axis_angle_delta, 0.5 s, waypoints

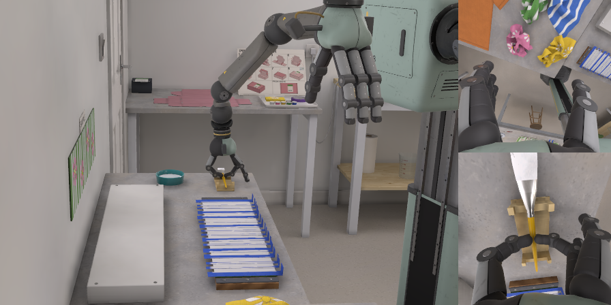R 243 -696 25, -6 4 -100, -95 30 7, 2, tips 0 -12 129, 23 78 145, 0 7 131, -23 77 145. L 547 422 528, 0 0 -100, 0 -100 0, 126, tips 0 76 145, 23 -74 147, 0 -74 147, -23 -74 147. Base. Camera 1093 1246 720, -39 -88 -27, -92 40 3

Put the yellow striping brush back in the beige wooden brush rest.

right position: 0.0 0.0 0.0; rotation: -0.89 -0.38 -0.27 0.1; gripper: 0.5; thumb: 0.0 -0.1 0.0; index: 0.0 0.1 0.0; middle: 0.0 0.1 0.0
left position: 0.0 0.0 0.0; rotation: -0.97 -0.17 -0.14 0.1
base: 0.0 0.0 0.0
